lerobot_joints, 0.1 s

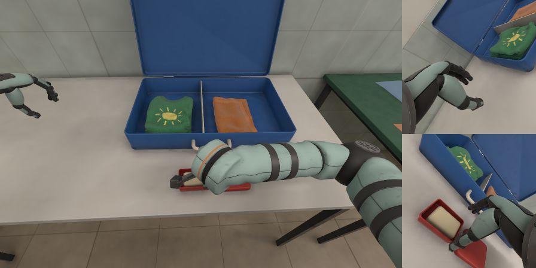R joints 74 36 -64 126 82 -130 138, 445 -30 73, 0 0 -100, 100 0 0, 79, tips 13 -7 104, 18 85 106, 3 85 105. L joints 63 99 -44 106 106 -52 24, 560 370 220, 17 -3 -98, -93 33 -17, 44, tips 12 -11 104, 18 -67 105, 3 -68 105. Torso joints 175. Base. Head -3 36. Camera 192 -3 509, 66 -4 -75, -5 -100 1
{"right_j1.pos": 73.8, "right_j2.pos": 36.5, "right_j3.pos": -64.4, "right_j4.pos": 125.6, "right_j5.pos": 82.1, "right_j6.pos": -130.4, "right_j7.pos": 138.5, "right_grip.pos": 98, "right_thumb_x.pos": 12.9, "right_thumb_y.pos": -6.5, "right_thumb_z.pos": 104.5, "right_index_x.pos": 18.0, "right_index_y.pos": 84.5, "right_index_z.pos": 105.8, "right_middle_x.pos": 3.1, "right_middle_y.pos": 85.2, "right_middle_z.pos": 105.3, "left_j1.pos": 62.7, "left_j2.pos": 99.0, "left_j3.pos": -44.1, "left_j4.pos": 106.4, "left_j5.pos": 106.1, "left_j6.pos": -51.9, "left_j7.pos": 24.5, "left_grip.pos": 55, "left_thumb_x.pos": 12.3, "left_thumb_y.pos": -10.8, "left_thumb_z.pos": 104.3, "left_index_x.pos": 18.0, "left_index_y.pos": -67.3, "left_index_z.pos": 105.2, "left_middle_x.pos": 3.1, "left_middle_y.pos": -67.5, "left_middle_z.pos": 105.2, "t1.pos": 175.2, "forward.pos": 0.0, "left.pos": 0.0, "turn_left.pos": 0.0, "pan.pos": -3.0, "tilt.pos": 35.9}

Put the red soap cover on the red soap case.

{"right_j1.pos": 72.2, "right_j2.pos": 40.8, "right_j3.pos": -63.0, "right_j4.pos": 128.6, "right_j5.pos": 81.8, "right_j6.pos": -128.8, "right_j7.pos": 136.2, "right_grip.pos": 97, "right_thumb_x.pos": 13.0, "right_thumb_y.pos": -6.7, "right_thumb_z.pos": 104.7, "right_index_x.pos": 17.9, "right_index_y.pos": 85.5, "right_index_z.pos": 105.4, "right_middle_x.pos": 3.1, "right_middle_y.pos": 85.1, "right_middle_z.pos": 105.2, "left_j1.pos": 62.7, "left_j2.pos": 99.0, "left_j3.pos": -44.1, "left_j4.pos": 106.4, "left_j5.pos": 106.1, "left_j6.pos": -51.9, "left_j7.pos": 24.4, "left_grip.pos": 55, "left_thumb_x.pos": 12.4, "left_thumb_y.pos": -10.6, "left_thumb_z.pos": 104.3, "left_index_x.pos": 17.9, "left_index_y.pos": -67.5, "left_index_z.pos": 105.2, "left_middle_x.pos": 3.1, "left_middle_y.pos": -67.6, "left_middle_z.pos": 105.2, "t1.pos": 175.2, "forward.pos": 0.1, "left.pos": -0.2, "turn_left.pos": 0.0, "pan.pos": -2.9, "tilt.pos": 36.0}
